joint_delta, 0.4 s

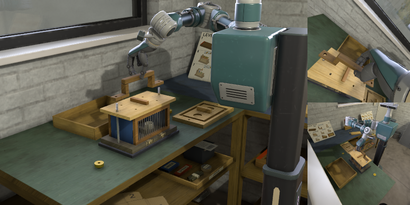R joints 102 37 -91 128 64 -94 95, 467 -34 1116, 2 -1 -100, 99 -10 2, 17, tips 15 32 124, 23 64 125, 6 64 125, -10 43 56, -22 41 51. Torso joints 750. Base. Camera -316 1100 1486, 50 -80 -33, -85 -53 -1

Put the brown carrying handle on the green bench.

R506384517487524446589485t503525490i499487496m499488495r500500500l500500500 B500500500
